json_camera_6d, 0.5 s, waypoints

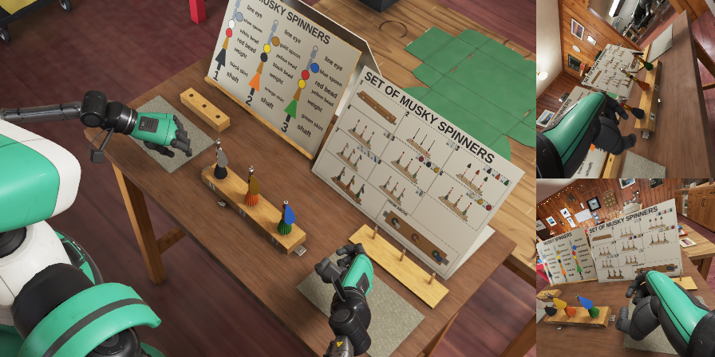R 123 154 1171, -47 -19 86, 81 -47 34, 9, tips 18 30 106, 18 64 107, 7 44 74, -10 40 66, -22 39 59. L -208 -59 1372, 34 40 85, -93 2 37, 18, tips 15 -24 124, 15 -70 126, 6 -44 75, -10 -40 66, -21 -39 60. Base. Camera 1181, 1 -60 -80
{"right": {"position": [0.123, 0.154, 1.171], "rotation": [-0.336, -0.864, -0.374, 0.815, -0.467, 0.344], "gripper": 0.009, "thumb": [0.018, 0.030, 0.106], "index": [0.018, 0.064, 0.107], "middle": [0.007, 0.044, 0.074], "ring": [-0.010, 0.040, 0.066], "little": [-0.022, 0.039, 0.059]}, "left": {"position": [-0.208, -0.059, 1.372], "rotation": [-0.133, 0.918, -0.373, -0.929, 0.015, 0.369], "gripper": 0.018, "thumb": [0.015, -0.024, 0.124], "index": [0.015, -0.070, 0.126], "middle": [0.006, -0.044, 0.075], "ring": [-0.010, -0.040, 0.066], "little": [-0.021, -0.039, 0.060]}, "base": [0.000, 0.000, 0.000]}

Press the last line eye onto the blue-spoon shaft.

{"right": {"position": [0.122, 0.154, 1.171], "rotation": [-0.337, -0.864, -0.374, 0.813, -0.467, 0.347], "gripper": 0.009, "thumb": [0.018, 0.030, 0.106], "index": [0.018, 0.064, 0.107], "middle": [0.006, 0.044, 0.074], "ring": [-0.010, 0.040, 0.066], "little": [-0.021, 0.040, 0.059]}, "left": {"position": [-0.181, -0.007, 1.373], "rotation": [-0.416, 0.894, 0.168, -0.820, -0.448, 0.356], "gripper": 0.018, "thumb": [0.015, -0.023, 0.124], "index": [0.015, -0.070, 0.126], "middle": [0.006, -0.043, 0.074], "ring": [-0.010, -0.040, 0.066], "little": [-0.021, -0.039, 0.059]}, "base": [0.000, 0.000, 0.000]}
